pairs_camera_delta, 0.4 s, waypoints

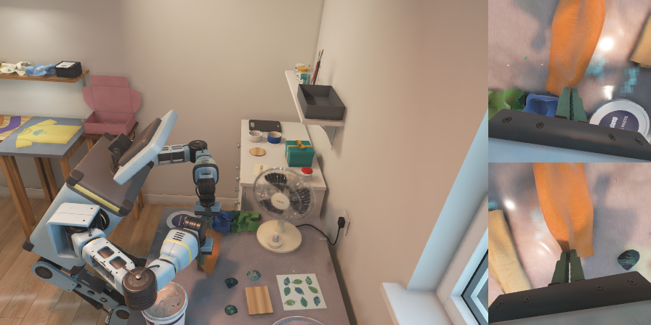R -177 401 1413, 2 78 62, 100 3 -7, 5. L -160 292 1573, 0 92 40, -100 -3 7, 3. Base. Camera 1129, 6 -85 -52

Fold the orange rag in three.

R: position x=+27 y=-24 z=-15 rotation rx=+0.2 ry=+0.0 rz=+0.0 grip=-1 | L: position x=+32 y=-33 z=-20 rotation rx=-1.1 ry=+0.6 rz=+0.8 grip=+1 | base forward=+0 left=+0 turn_left=+0.0
